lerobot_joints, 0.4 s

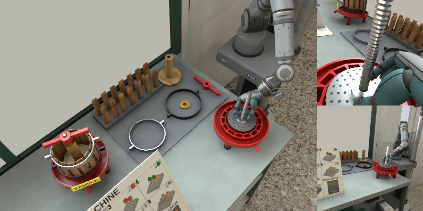R joints -50 19 -1 113 116 -54 -15, 452 245 106, 48 26 -84, 49 -87 2, 19, tips 12 18 105, 12 61 105, 6 38 53. Torso joints 532. Base. Camera 1070 502 1024, -38 -46 -80, -72 69 -6
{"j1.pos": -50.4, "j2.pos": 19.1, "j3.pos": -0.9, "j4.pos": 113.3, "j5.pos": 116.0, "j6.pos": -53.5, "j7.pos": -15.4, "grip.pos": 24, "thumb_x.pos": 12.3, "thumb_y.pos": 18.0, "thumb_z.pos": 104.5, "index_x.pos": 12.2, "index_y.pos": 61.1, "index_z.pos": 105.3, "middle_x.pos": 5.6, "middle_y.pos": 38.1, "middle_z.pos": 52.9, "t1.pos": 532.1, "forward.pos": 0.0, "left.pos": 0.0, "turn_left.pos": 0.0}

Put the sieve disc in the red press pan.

{"j1.pos": -50.8, "j2.pos": 23.0, "j3.pos": -1.3, "j4.pos": 114.2, "j5.pos": 112.9, "j6.pos": -51.4, "j7.pos": -9.9, "grip.pos": 5, "thumb_x.pos": 13.9, "thumb_y.pos": 36.9, "thumb_z.pos": 99.6, "index_x.pos": 14.9, "index_y.pos": 42.4, "index_z.pos": 100.5, "middle_x.pos": 5.6, "middle_y.pos": 38.2, "middle_z.pos": 53.0, "t1.pos": 532.2, "forward.pos": 0.0, "left.pos": 0.0, "turn_left.pos": 0.0}
